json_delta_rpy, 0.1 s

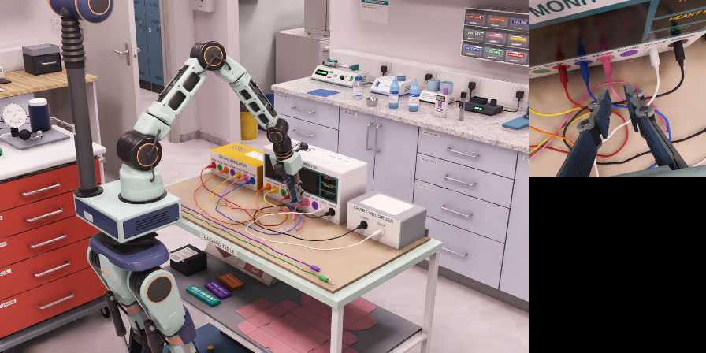R 590 -119 114, 36 3 -93, 7 -100 -1, 23. Base. Camera -983 -1633 1036, 64 68 -36, 73 -69 0

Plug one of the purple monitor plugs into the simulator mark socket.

{"arm": {"position": {"x": -10.7, "y": 26.7, "z": -0.1}, "rotation": {"roll": 0.0, "pitch": -0.2, "yaw": 4.2}}}
